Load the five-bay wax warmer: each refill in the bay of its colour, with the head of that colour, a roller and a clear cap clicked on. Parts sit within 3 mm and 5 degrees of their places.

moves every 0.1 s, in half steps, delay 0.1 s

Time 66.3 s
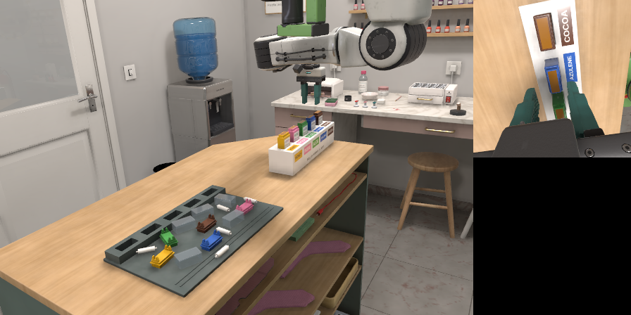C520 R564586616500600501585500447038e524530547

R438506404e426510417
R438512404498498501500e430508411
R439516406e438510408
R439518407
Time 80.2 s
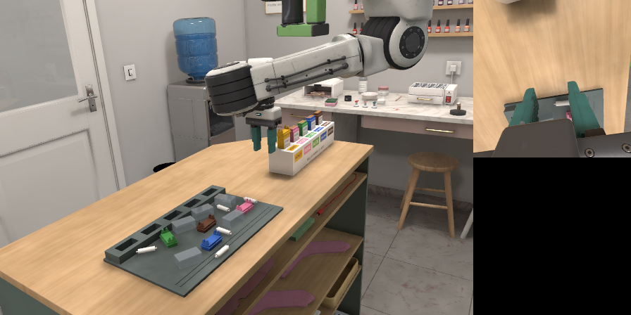C520 R514601529500600500582500442040e495537452

R456540412500502500500
R456540412
R456542412498502501500e546498417
R457544416e544498430
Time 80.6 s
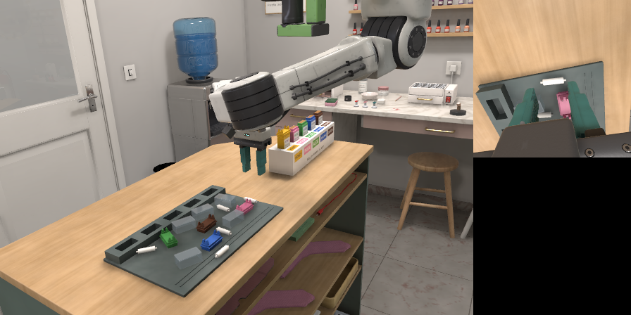C520 R503611508500600500581500441040e506539426

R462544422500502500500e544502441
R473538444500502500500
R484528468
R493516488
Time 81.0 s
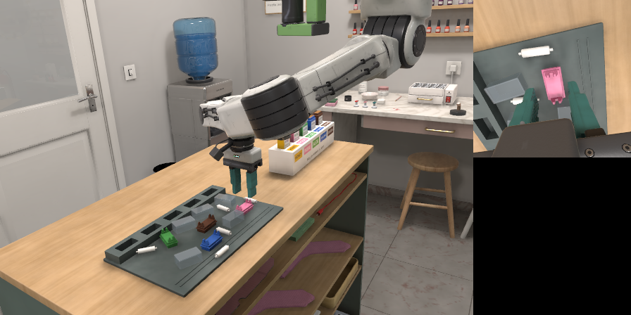C520 R497619496500600500580500440040e513540418

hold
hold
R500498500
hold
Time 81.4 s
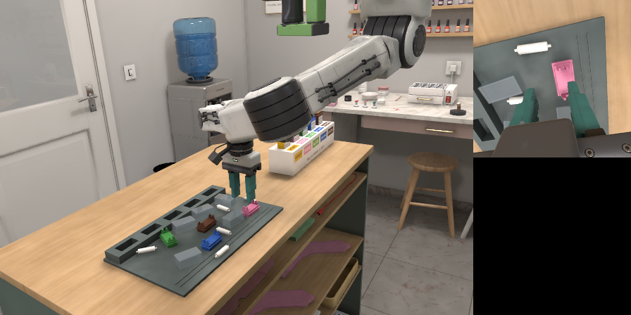C520 R497620495500600500580500440040e514541417

hold
R511500494
R524500489
R529498485
